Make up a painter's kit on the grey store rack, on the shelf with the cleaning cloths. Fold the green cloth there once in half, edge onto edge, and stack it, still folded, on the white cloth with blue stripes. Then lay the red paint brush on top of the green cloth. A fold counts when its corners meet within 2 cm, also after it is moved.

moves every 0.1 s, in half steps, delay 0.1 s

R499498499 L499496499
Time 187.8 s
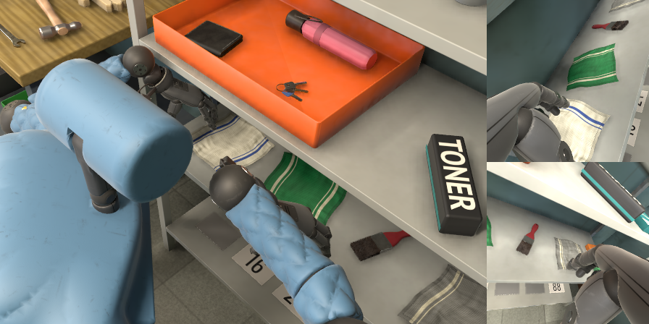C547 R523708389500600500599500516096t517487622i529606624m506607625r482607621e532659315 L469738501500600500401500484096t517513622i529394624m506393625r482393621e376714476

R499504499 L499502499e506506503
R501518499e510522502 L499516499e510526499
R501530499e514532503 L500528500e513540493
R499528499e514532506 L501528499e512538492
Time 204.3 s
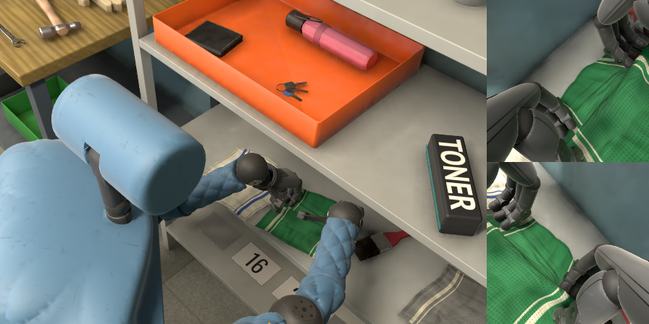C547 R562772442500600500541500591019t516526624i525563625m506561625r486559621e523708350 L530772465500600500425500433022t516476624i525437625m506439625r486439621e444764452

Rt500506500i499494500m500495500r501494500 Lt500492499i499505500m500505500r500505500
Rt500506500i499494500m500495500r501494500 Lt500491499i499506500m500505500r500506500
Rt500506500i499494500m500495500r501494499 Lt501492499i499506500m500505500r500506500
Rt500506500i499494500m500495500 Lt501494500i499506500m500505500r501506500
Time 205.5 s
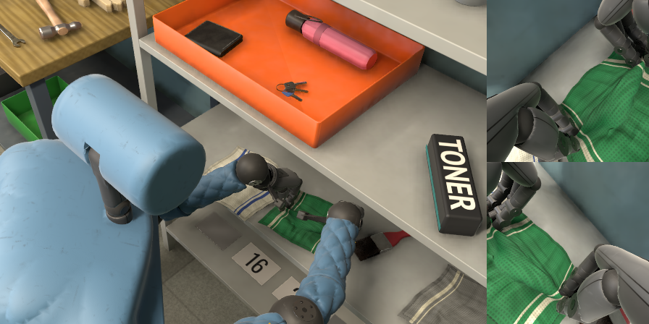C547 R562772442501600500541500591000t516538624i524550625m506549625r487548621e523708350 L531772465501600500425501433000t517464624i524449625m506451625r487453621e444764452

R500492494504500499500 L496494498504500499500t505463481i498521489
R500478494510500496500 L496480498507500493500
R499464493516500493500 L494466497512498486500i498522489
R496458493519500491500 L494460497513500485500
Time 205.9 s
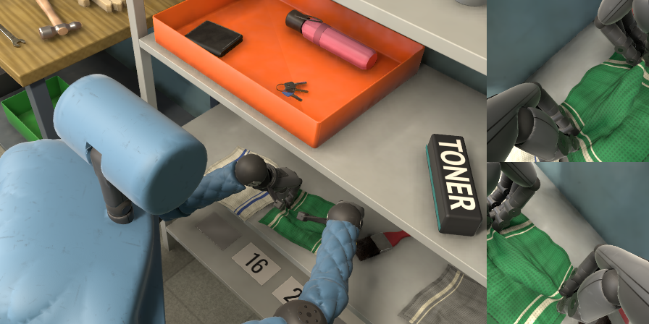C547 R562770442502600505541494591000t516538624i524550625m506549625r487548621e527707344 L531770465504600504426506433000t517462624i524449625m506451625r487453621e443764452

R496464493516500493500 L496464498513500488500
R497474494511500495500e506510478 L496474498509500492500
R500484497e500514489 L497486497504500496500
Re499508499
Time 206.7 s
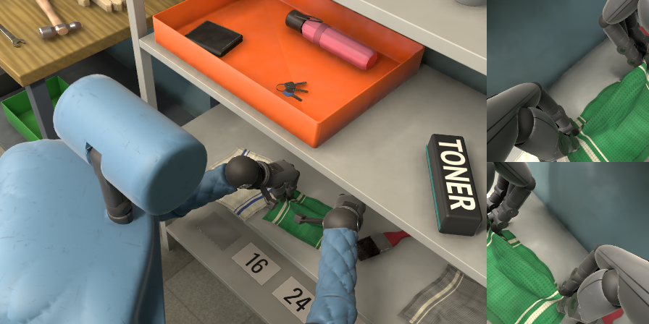C547 R562763442507599515540483590000t516538624i524550625m506549625r487548621e529708338 L530763465513598512427518434000t517463624i524449625m506452625r487453621e441764452

R497480506516498493500 L498480507512504486500
R497470508521496491500 L498470510517508481500
R497464511526494489500 L497466514522508476500e460490527
R498464510529496489500 L498464516522508474500
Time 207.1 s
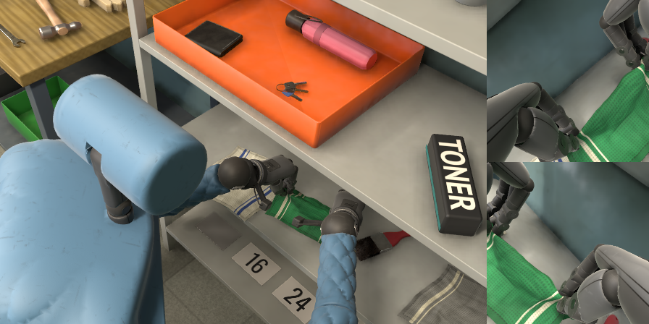C547 R562758445512595528536469588000t516538624i524550625m506549625r487548621e530710335 L531759467524595521427532439000t517462624i524449625m506451625r487453621e437763454

R498464513530496488500 L498462516520510472500
R498464513530494488500 L497462517519510474500
R498464513529494489500 L495464518519508474500t505464482
R495466515530494491500 L494466520520508472500
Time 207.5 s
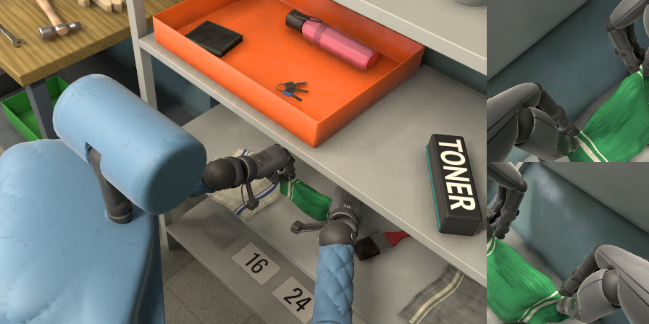C547 R562750448519585549529448580000t516538624i524550625m506549625r487548621e529716331 L531751472544583533432555451000t517462624i524449625m506451625r487453621e426761460

R488470520529496489500 L488472525519508474500
R468482533520498492500e475534521 L471482542513506482500
R448492547510498496500e475522538 L455490557506502492500
R438496554507498499500e471518545 L446496565503498494500
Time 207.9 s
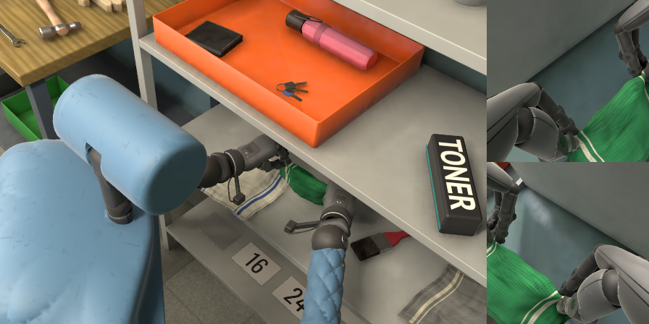C547 R557745456522574563524433570000t516538624i524550625m506549625r487548621e525724332 L527746480559571539440570462000t517462624i524449625m506451625r487453621e413756464

R438498554507498499500e468518547 L446498565
R439500552506498497500e466516549 L446500565503498497500
R438500554506498497500e462514550 L446500565504498496500
R438500554506498497500e461510551 L446500565503498494500
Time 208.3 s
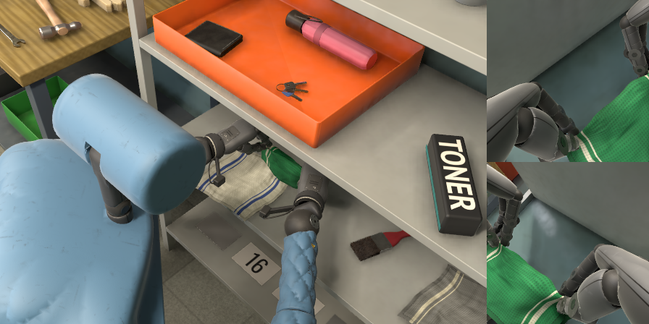C547 R544746468522571567522430568000t516538624i524550625m506549625r487548621e518728342 L516746495560569541443573462000t517462624i524449625m506451625r487453621e397746468

R441498551506498497500e461508549 L449500562502498496500
R449500543504498499500e465504542 L456500553503498497500
R462498530504498499500e472502532 L467498537503498497500
R478498515e484500518 L481498521
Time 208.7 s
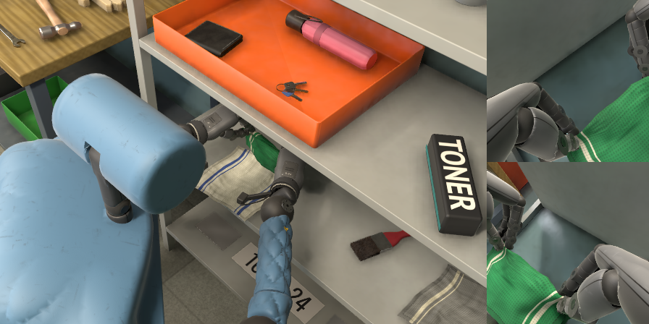C547 R532746479522568570520427565000t516538624i524550625m506549625r487548621e509730352 L505746508562566542445575463000t517462624i524449625m506451625r487453621e386739466

hold
L499496499
hold
hold
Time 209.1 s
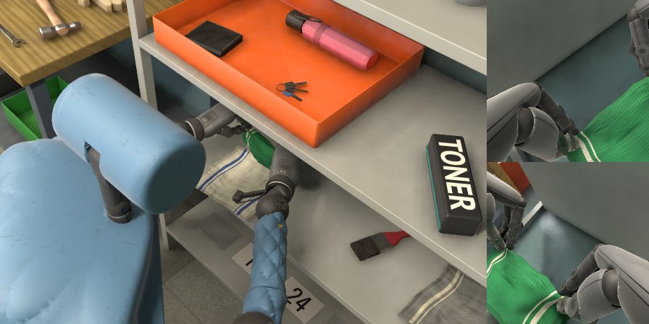C547 R530746481522568570519426565000t516538624i524550625m506549625r487548621e507730354 L504746509562566543446575463000t517462624i524449625m506451625r487453621e384738465

hold
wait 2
R496514493 L494516497
R490534490500502500500e485520495 L489536491
R481538480499506501500e485526487 L479538481499502501500
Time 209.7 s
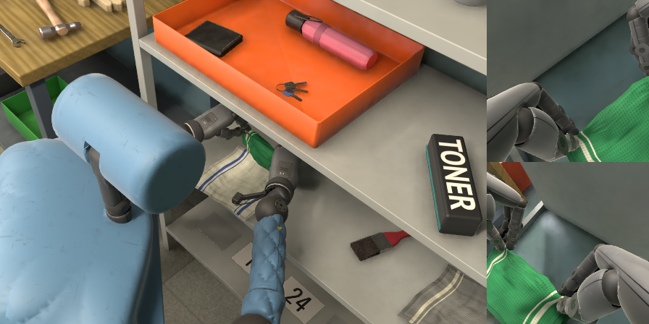C547 R530749480522568570519426565000t516538624i524550625m506549625r487548621e506731354 L503749509562566543446575463000t517462624i524449625m506451625r487453621e384739463

R470528471496512501500e489530477 L471528472498504504500
R461522465494516503500e494528473 L463522467497504506500
R460520464494518503500e499520476 L460520464496504507500
R460522464494518503500e498518480 L460522464496506507500
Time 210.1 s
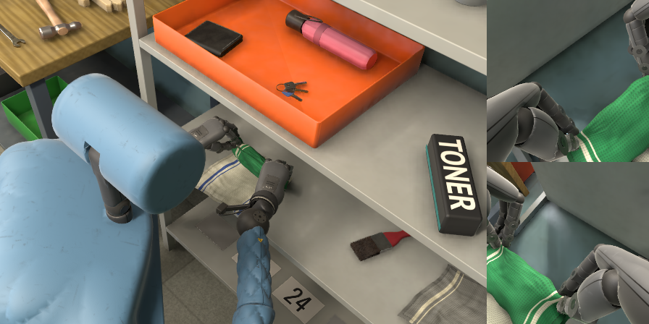C547 R523756474527570565527429565000t516538624i524550625m506549625r487548621e504738349 L497756503561569540442573463000t517462624i524449625m506451625r487453621e380739453

R458526465494518503500e483524485 L461526465494506508500
R460528466493518504500 L463528467494506508500
R461528468493518504500 L464528468496506507500
R467530471494514503500 L468530472497506506500
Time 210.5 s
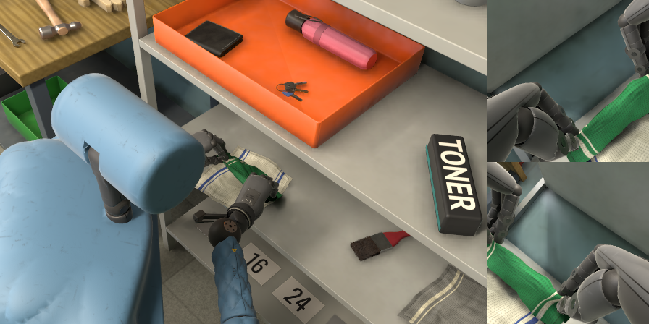C547 R513764465535575557540434563000t516538624i524550625m506549625r487548621e498745345 L487763494558574534436567463000t517462624i524449625m506451625r487453621e372732444

R474528475496512501500 L472528474498504504500
R476526478497510500500 L475526477498502504500
R478522482499506501500 L479522481497502503500
R486512488499504501500 L488512490
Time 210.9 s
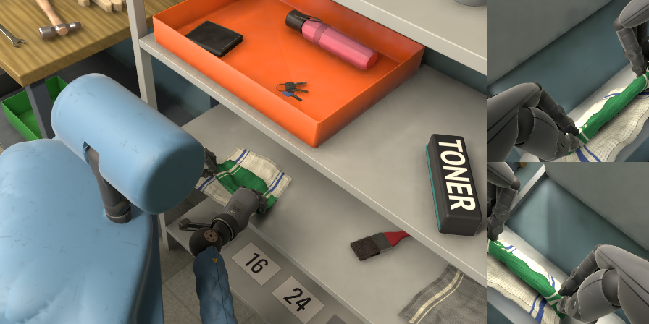C547 R509769461538576552544435562000t516538624i524550625m506549625r487548621e493749343 L482769489556576532433565463000t517462624i524449625m506451625r487453621e370730437

hold
hold
hold
hold
R499494499t505533484i498482491m500492494r500502500 L497494497t504468485i498520491m500509495r500498500
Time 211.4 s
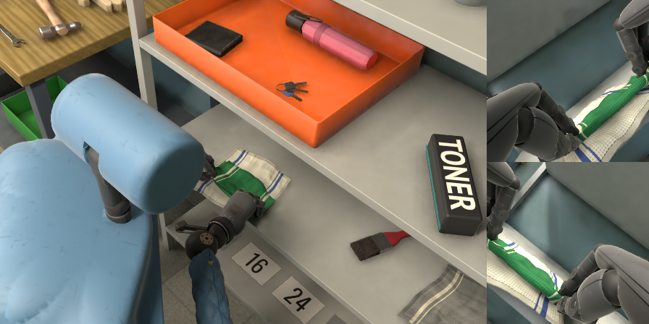C547 R508771460538577551545436562000t516538624i524550625m506549625r487548621e492750342 L482771489556577531433564463000t517462624i524449625m506451625r487453621e370730435

R497492497t503515493i500498498m500504498r499508501 L497492497t502486494i500505497m500497498r499489501
R497490494t501493499i501513501m500516500r498518501 L494490497t500507499i501488500m500484499r498481500
R497490494t501484500i502518500m500521501r498522501 L494490497t500515500i502482500m500480500r498480500
R497490494t501481501i502519499m500518500r499515500 L496490496t500519501i502481499m500481500
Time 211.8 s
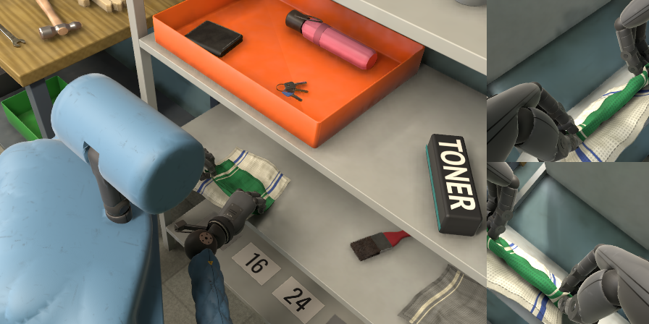C547 R507770460538577551545436562002t517539622i524556625m506558624r486559622e492750342 L481769489556577531433564463002t517462622i524444625m506443624r486440622e369729435

R496490496t500487501i501511499m500508500r499507499 L496490496t500512500i501489499m500490500
R497490497t500496500 L496492496t500504500i500496500m500497500
R497492497i500500501 L497494497
Ri500499500e508496500 L499494499i500501500
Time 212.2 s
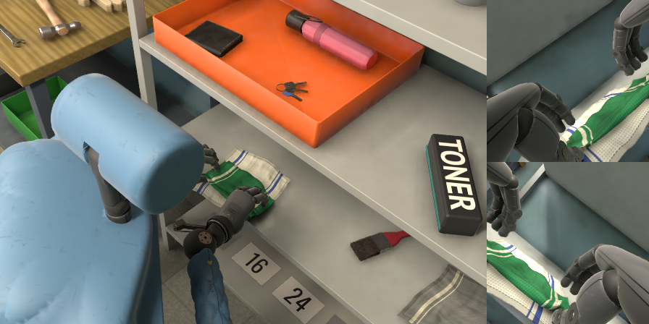C547 R507768459538577551545436562032t517523623i526571624m506571625r485570621e492750342 L480768488556577531433564463032t517477623i526429625m506429624r485430621e368728434

Ri500499500 Li500501500
hold
hold
R496474487 L499472501
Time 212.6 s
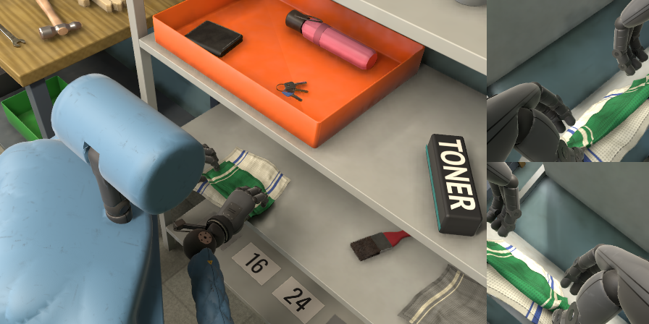C547 R507768459538577551545436562031t517523623i526570625m506570625r485570621e493750342 L480768488556577531433564463031t517477623i526430625m506430625r485430621e368728435

R499456470500498500500 L501452507500496500500
R521464447500488500500 L519462526497484506500
R547482428500478500500e574484410 L541484549494474508500e530524598
R561492417500474500500e583472393 L552494564491468508500
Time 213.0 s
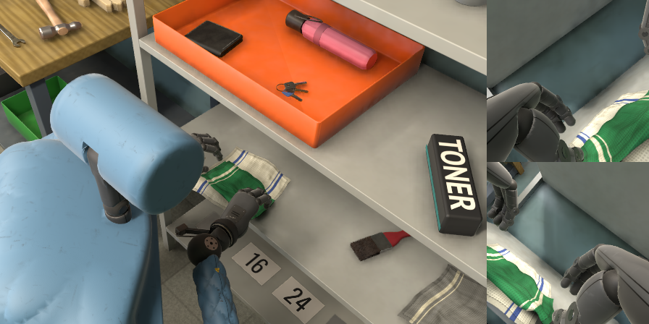C547 R510762450535577554542436565031t517523623i526570625m506570625r485570621e498750335 L483761493552579534434562457031t517477623i526430625m506430625r485430621e368725442

R563494412503474500500e576460389 L555496569490466510500
R564494411501474501500 L555498569491466511500
R563494415500476500500 L552498566493468510500
R551494432500480500500 L538504549494474508500
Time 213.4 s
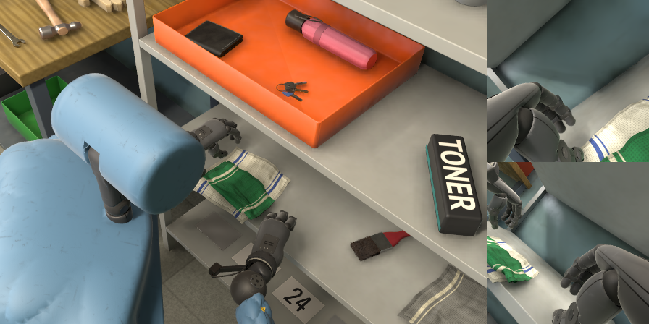C547 R524761432524577560528436571031t517523623i526570625m506570625r485570621e515742311 L495762508537584539444553437031t517477623i526430625m506430625r485430621e383736464

R535496450500486500500 L523510530497482506500
R518496472500492500500 L511518517497488503500
R504498490 L505524509497490503500
L503530503497492503500
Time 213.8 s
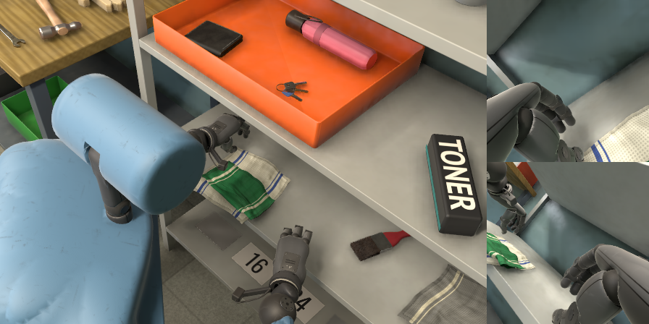C547 R530760423518576562521435573031t517523623i526570625m506570625r485570621e521734298 L500766515528587540451549428031t517477623i526430625m506430625r485430621e395744470

L503528500499494501500e517514495
L501514499500496500500
hold
hold
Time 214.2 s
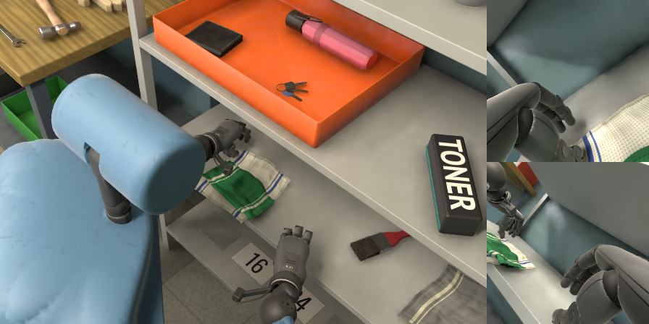C547 R530760423518577562521436573031t517523623i526570625m506570625r485570621e521734298 L501770515525588540453548426029t517475623i526430625m506430625r485430621e398747468

hold
Lt500503501
hold
Lt500504501
hold
L495500513500498500500t499505501
L492500532500496500500
L489502546500494500500t499505501
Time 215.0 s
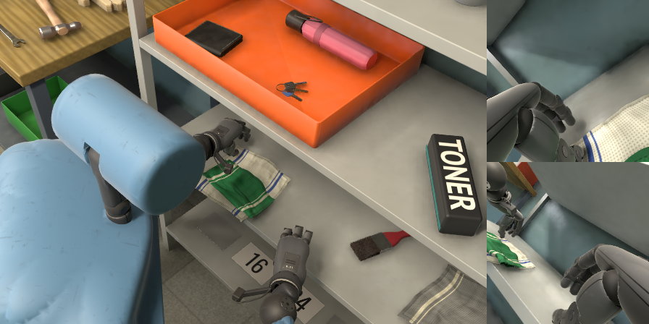C547 R530761423518577562521436573031t517523623i526570625m506570625r485570621e521734298 L501770517525588540454548425029t517475624i526430625m506430625r485430621e399747469

L487502553499494501500
L487502556499492501500t499505501
L487502556500492500500e508490523
L484502556501494501500t499505500
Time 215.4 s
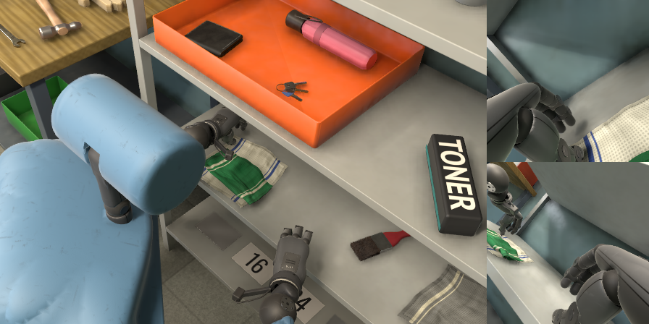C547 R530761423518577562521436573031t517523623i526570625m506570625r485570621e521734298 L499770529523589541458547422029t517475624i526430625m506430625r485430621e400745472

L484502556501494501500t499505500
L487502556500492500500
L487502556499492501500t499505501
L486502555499492501500
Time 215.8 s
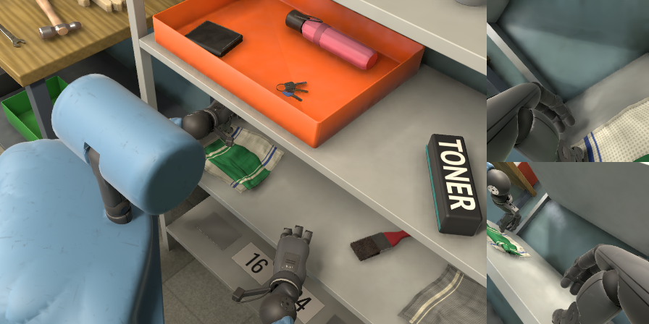C547 R530761423518577562521436573031t517523623i526570625m506570625r485570621e521734298 L496770541520589542462546420030t517477623i526430625m506430625r485430621e401743477

L486502549500494500500e511490520
L489502535500496500500
L492502518
Lt498504500
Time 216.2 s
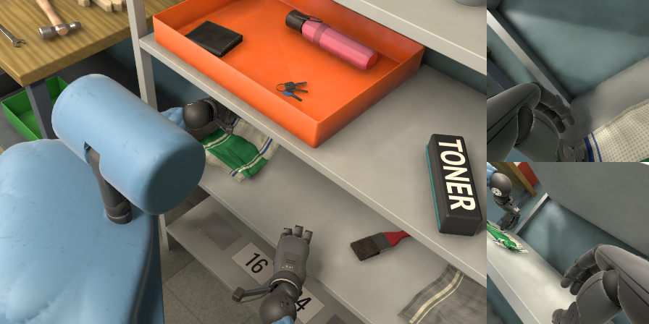C547 R530761423518577562521436574031t517523623i526570625m506570625r485570621e521734298 L494770550518589541464545418031t517477624i526430625m506430625r485430621e403740481

hold
hold
Le509516486
Lt499503500e521538467
Le531550454
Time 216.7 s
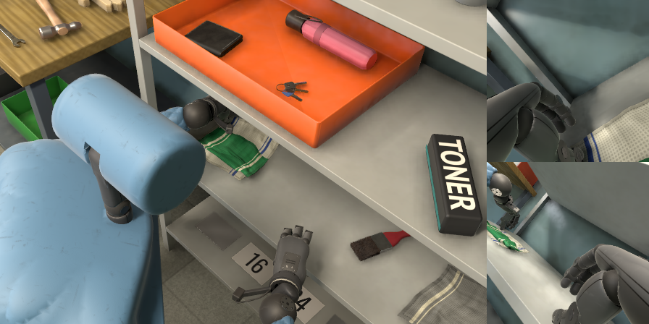C547 R530760423518577562521436574031t517523623i526570625m506570625r485570621e521734298 L494770550518589541465545418031t516477624i526430625m506430625r485430621e403741480

Le535552450
Lt500503501e541550450
Le545546449
Le544538456
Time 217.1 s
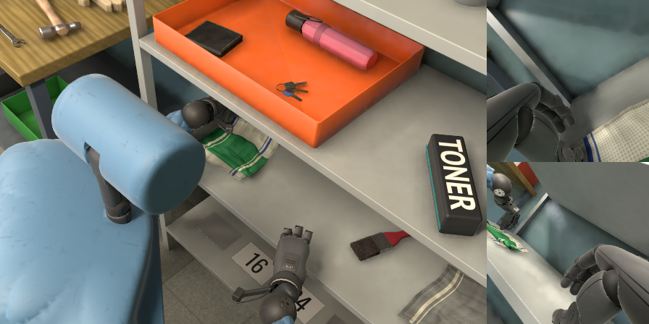C547 R530761423518577562521436574031t517523623i526570625m506570625r485570621e521734298 L494770550518589541464545418031t516477623i526430625m506430625r485430621e410752470

hold
hold
hold
L503476492t501507500i500496500m500496500r500496500
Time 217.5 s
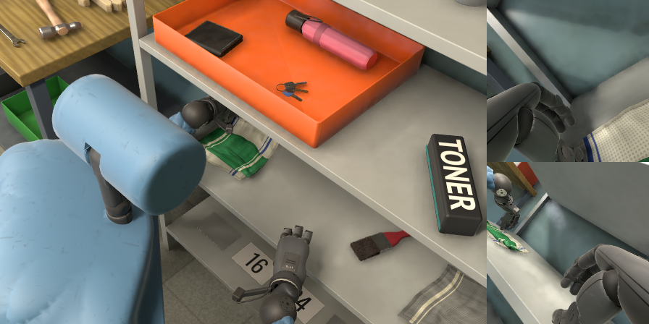C547 R530761423518577562521436574031t517523623i526570625m506570625r485570621e521734298 L494770550518589541464545418031t516477624i526430625m506430625r485430621e415756465

L513454479t501514500i501491500m500491500r499490500
L534452454501506501500t501515499i501486500m500486500r499485500
L551470432498514504500t500514500i501484500m500484500r499484499
L561486419497518506500t500508500i501489500m500489500
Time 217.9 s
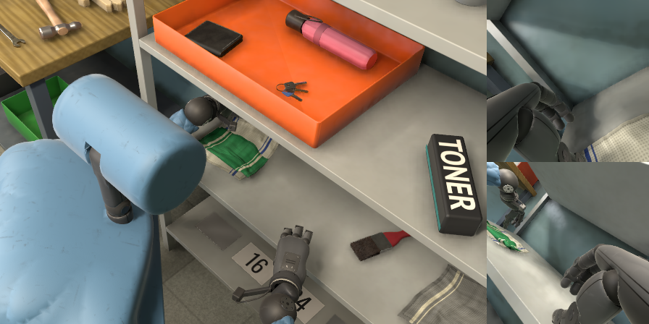C547 R530761423518577562521436574031t517523623i526570625m506570625r485570621e521734298 L498763545518589541463545419050t517488624i526422625m506421625r485421622e417757466

L564492414497518506500
L566494413496518504500
L567496414496520504500
L566496415496520504500
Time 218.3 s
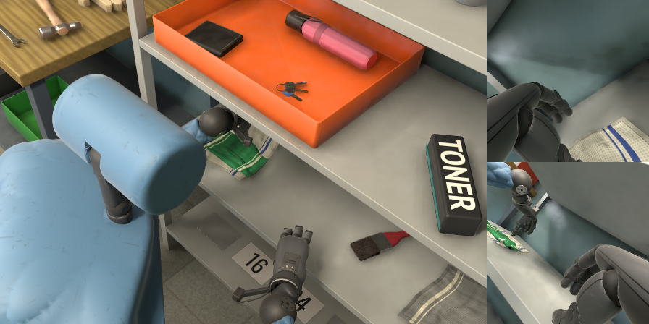C547 R530761423518577562521436574031t517523623i526570625m506570625r485570621e521734298 L512762527520591536450541424069t517496624i527411625m506411625r484410621e423759464

L566496415497520506500
L567494417497520506500
L566494421496522504500e548502501
L555496433496528504500e532494514
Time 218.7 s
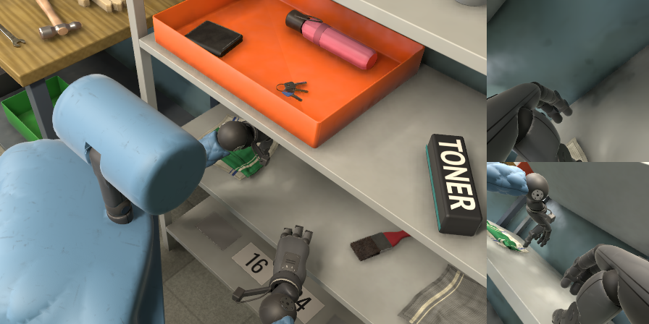C547 R530761423518577562521436574031t517523623i526570625m506570625r485570621e521734298 L528762508521593531437537431069t517496624i527411625m506411625r484410621e433761462

L545498449498534504500
L541496456498538504500
L541496456498538507500
L541496456500538506500
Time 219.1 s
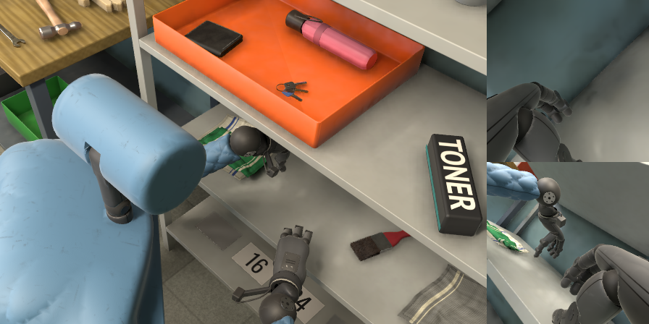C547 R530761423518577562521436574031t517523623i526570625m506570625r485570621e521734298 L540762494524594523419532451069t517496624i527411625m506411625r484410621e440758468

L539498457498538504500
L539496460497538506500
L539494460497536506500
L539496460498536504500
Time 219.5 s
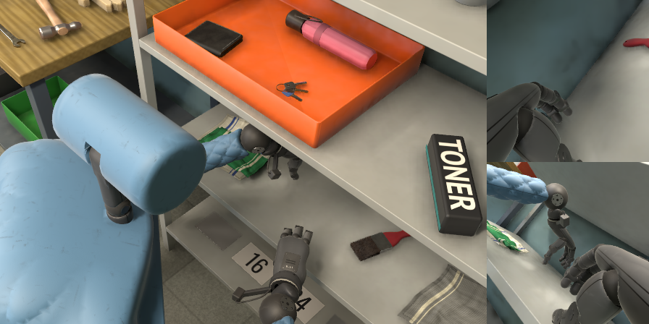C547 R530761423518577562521436574031t517523623i526570625m506570625r485570621e521734298 L549762485525596516408528474069t517496624i527411625m506411625r484410621e444755473

L539496460498538504500
L538496461497538506500
L538496461498538504500
L536498463498536504500
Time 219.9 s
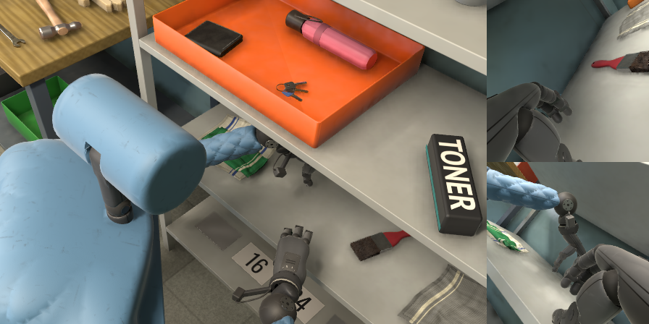C547 R530761423518577562521436574031t517523623i526570625m506570625r485570621e521734298 L558762476524597507403524501069t517496624i527411625m506411625r484410621e452750479

L533498463498536504500
L535496461500538506500
L536496457501538504500
L538498453504536504500
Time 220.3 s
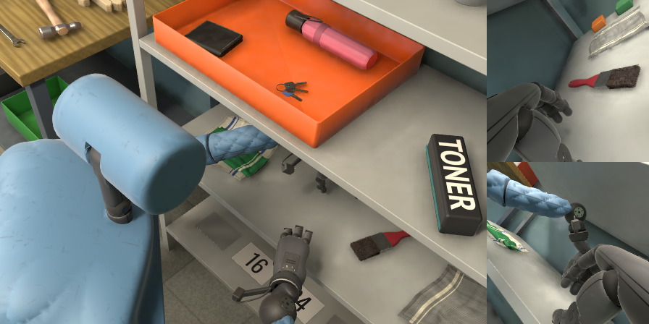C547 R530761423518577562521436574031t517523623i526570625m506570625r485570621e521734298 L567762467520598500407519532069t517496624i527411625m506411625r484410621e465744482

L539498451507536504500
L538498453508536503500
L537498451508536503500
L534498451507536504500
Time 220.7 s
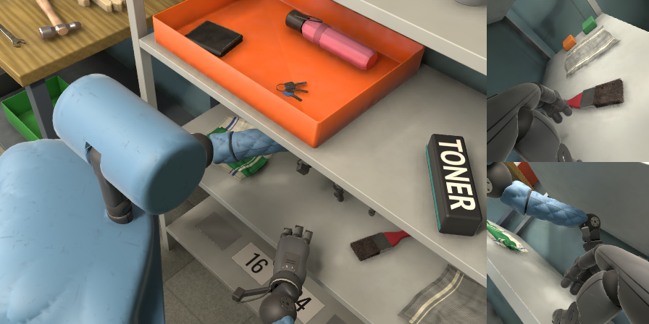C547 R530761423518577562521436574031t517523623i526570625m506570625r485570621e521734298 L575762457517598500418515555069t517496624i527411625m506411625r484410621e475740479

L532500453507536504500
L532500453508536503500
L532498453508536503500
L531498454508536503500
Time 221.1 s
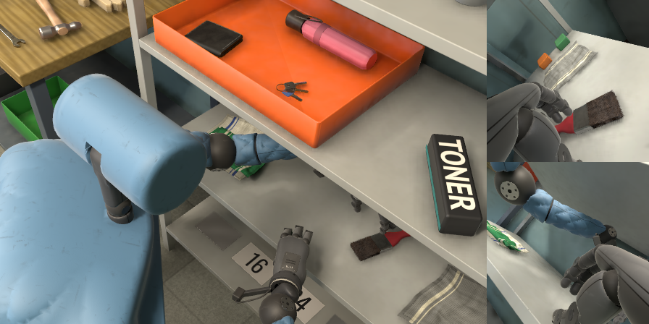C547 R530761423518577562521436574031t517523623i526570625m506570625r485570621e521734298 L583763447514599501436508576069t517496624i527411625m506411625r484410621e489733473

L529500455508534503500
L521506467506524503500
L510512479504514502500
L503508492
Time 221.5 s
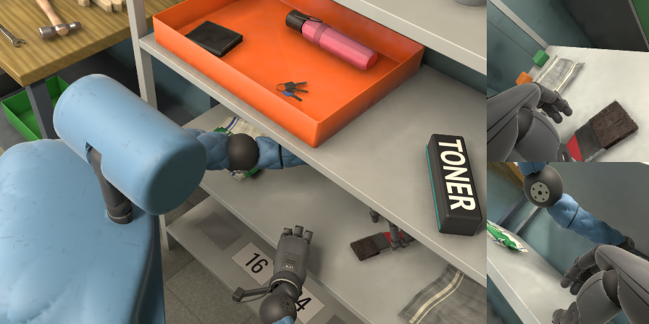C547 R530761423518577562521436573031t517523623i526570625m506570625r485570621e521734298 L589764438512599503456502590069t517496624i527411625m506411625r484410621e500725464

L500500497500502500500
hold
hold
L491508503
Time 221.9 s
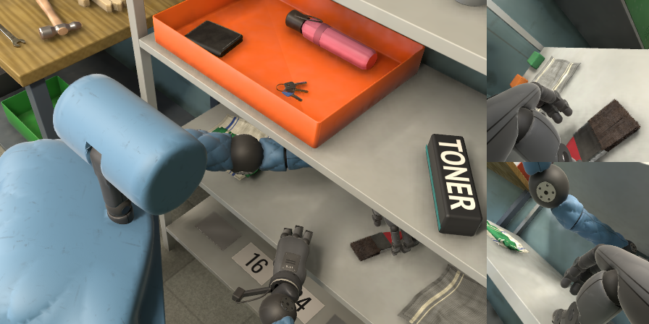C547 R530761423518577562521436573031t517523623i526570625m506570625r485570621e521734298 L590766437511599504459501591069t517496624i527411625m506411625r484410621e502724462

L486522505
R500498500 L489530505
L496526501
L496514498500502500500
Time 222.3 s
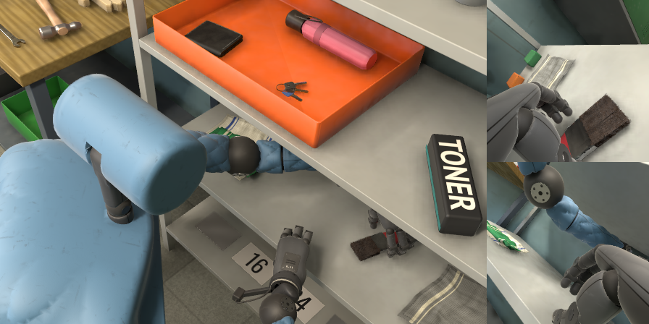C547 R530761423518577562521436574031t517523623i526570625m506570625r485570621e521734298 L588771438511599504459501591069t517496624i527411625m506411625r484410621e500726463

R499496499
L497500500
hold
hold
Lt500498500i500502500m500503500r500503500
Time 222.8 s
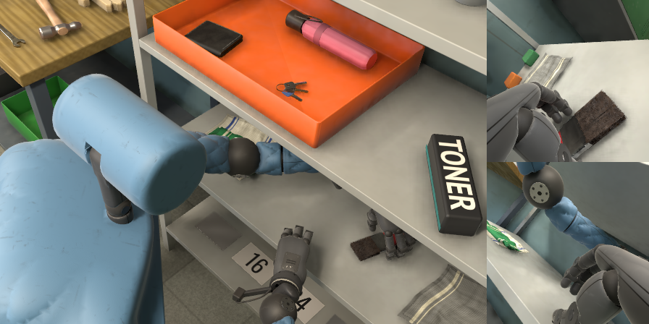C547 R530760423518577562521436573031t517523623i526570625m506570625r485570621e521734298 L588772438511599503460502592069t517496624i527411625m506411625r484410621e500727462

Lt500492500i499508500m500508500r501509500
Lt500488500i499511500m500512500r501513500
Li499512500m500512500r501512500
Lt500489500i499512500m500512500r501512500
Lt500490500i499512500m500505500r500505500
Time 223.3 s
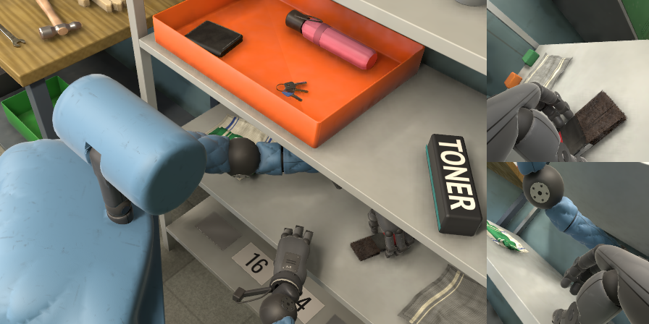C547 R530760423518577562521436573031t517523623i526570625m506570625r485570621e521734298 L588772438512599503460502592051t517488624i527419625m506422625r485422621e500726462

Lt500499500i500501500m500501500r500503500
Lt501491498i500501499m500503498
Lt501483497i500505498m500505498
Lt501481497i500507499m500506498
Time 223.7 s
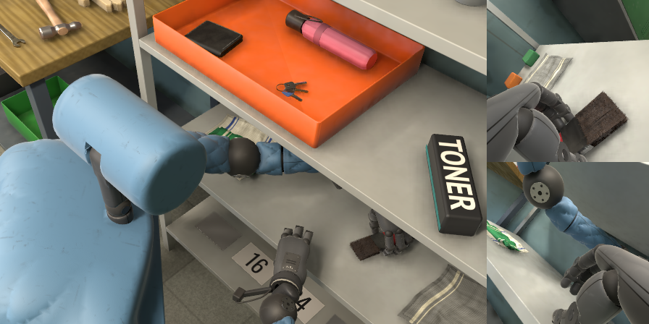C547 R530761423518577562521436573031t517523623i526570625m506570625r485570621e521734298 L588772438512599503460502592046t517486624i526424625m506424625r485428621e500726462

Lt501480497i499511499m500510498r500501500
Li499512499r500503500
Lm500511498
hold
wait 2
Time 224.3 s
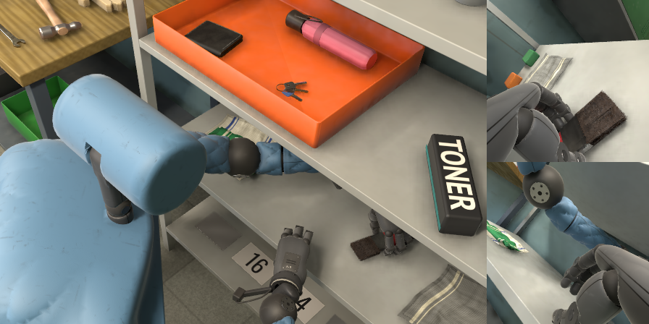C547 R530760423518577562521436573031t517523623i526570625m506570625r485570621e521734298 L588772438512599503460502592043t516484624i526424625m506424625r485431621e500726462

L496498501
L494480503
L493460504
L493448501
L493454501
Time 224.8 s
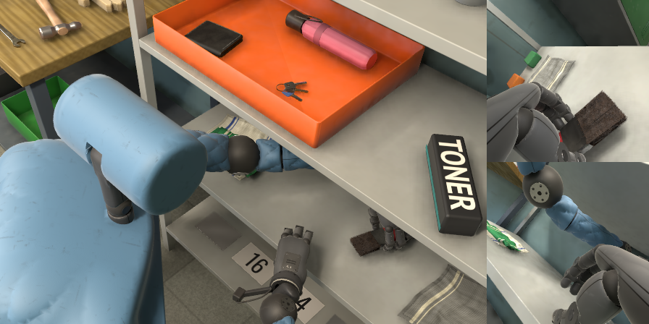C547 R530760423518577562521436573031t517523623i526570625m506570625r485570621e521734298 L588767439511599504460501592043t516484624i526424625m506424625r485431621e500726463

L496472501
L497488500
hold
hold
L476494518499490499500
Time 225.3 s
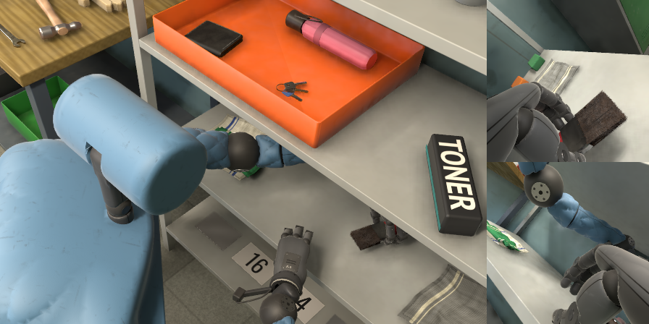C547 R530760423518577562521436573031t517523623i526570625m506570625r485570621e521734298 L587763439511599504460501591043t516484624i526424625m506424625r485431621e500725465

L451494538497480497500
L431496555496470496500
L419494563496466496500
L413494569494466497500
